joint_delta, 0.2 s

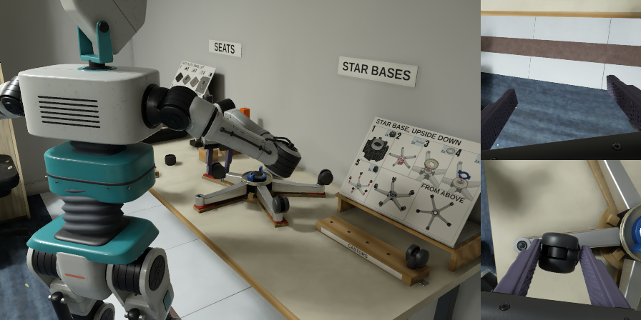R joints 28 58 -33 132 -119 89 19, 400 -228 149, 28 18 -94, 57 -82 1, 55. L joints 37 67 -44 139 53 -91 -147, 399 279 170, 40 4 -92, -41 -89 -22, 128. Torso joints 391. Base. Camera -875 -651 692, 90 24 -35, 26 -97 1

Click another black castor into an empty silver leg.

R550416435495486533450491 L499501500500500501500500 B500500500
